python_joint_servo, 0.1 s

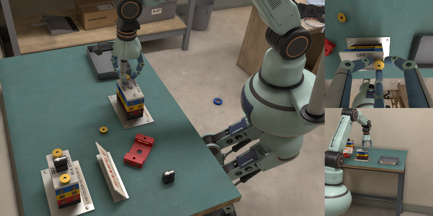R joints -13 26 83 -2 62 114, 520 124 111, 0 0 -100, -17 -99 0, 31, tips 0 -24 147, 21 12 146, -20 12 147. Torso joints 215. Camera 505 1014 796, -9 -73 -68, -100 5 9
arm.servo_j([-0.233, 0.446, 1.443, -0.042, 1.082, 1.993])
arm.gripper.move(0.031)
arm.move_thumb(0.000, -0.024, 0.147)
arm.move_index(0.021, 0.012, 0.146)
arm.move_middle(-0.020, 0.012, 0.147)
torso.move(0.215)

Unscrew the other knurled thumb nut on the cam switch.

arm.servo_j([-0.232, 0.445, 1.445, -0.042, 1.079, 2.504])
arm.gripper.move(0.032)
arm.move_thumb(0.000, -0.024, 0.146)
arm.move_middle(-0.021, 0.012, 0.147)
